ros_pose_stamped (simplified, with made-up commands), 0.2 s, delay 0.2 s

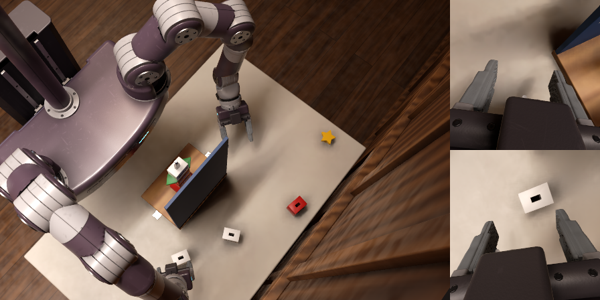R 409 -138 105, -29 23 -93, 63 78 -1, 79. L 298 298 89, 58 -40 -71, -57 -82 0, 71. Base. Camera 549 -99 1487, -18 24 -96, 77 63 1
right_pose: {position: {x: 0.4095, y: -0.1375, z: 0.1052}, orientation: {x: -0.326, y: -0.926, z: -0.059, w: 0.179}}
right_gripper: {position: 0.0790}
left_pose: {position: {x: 0.2985, y: 0.2980, z: 0.0895}, orientation: {x: 0.883, y: -0.276, z: 0.363, w: 0.116}}
left_gripper: {position: 0.0706}
base: {forward: 0.0000, left: 0.0000, turn_left: 0.000}

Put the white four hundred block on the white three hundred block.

right_pose: {position: {x: 0.4206, y: -0.1156, z: 0.0832}, orientation: {x: -0.238, y: -0.941, z: -0.060, w: 0.235}}
left_pose: {position: {x: 0.2985, y: 0.2978, z: 0.0893}, orientation: {x: 0.882, y: -0.276, z: 0.363, w: 0.116}}
